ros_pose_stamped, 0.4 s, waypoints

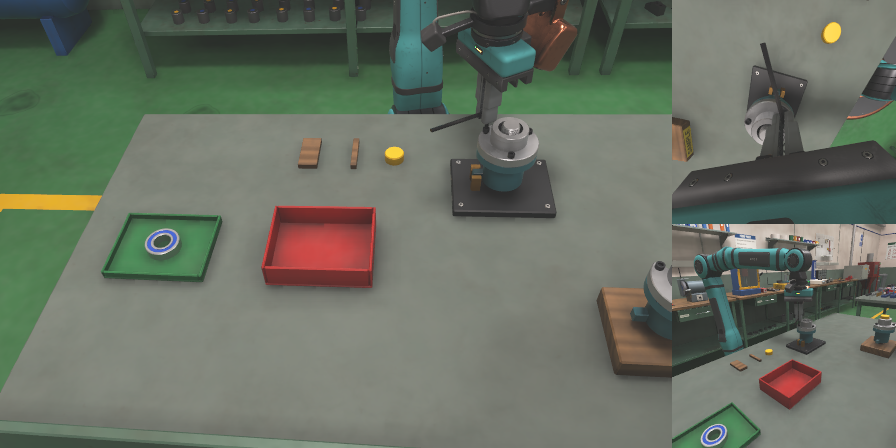R 461 115 138, -1 1 -100, -85 -53 0, 4. Camera 1178 55 662, -67 -16 -73, -16 98 -7
pose: {position: {x: 0.4612, y: 0.1146, z: 0.1381}, orientation: {x: -0.875, y: 0.484, z: 0.005, w: 0.003}}
gripper: {position: 0.0042}

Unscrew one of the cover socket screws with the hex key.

pose: {position: {x: 0.4622, y: 0.1178, z: 0.1382}, orientation: {x: -1.000, y: -0.005, z: 0.007, w: -0.001}}
gripper: {position: 0.0004}
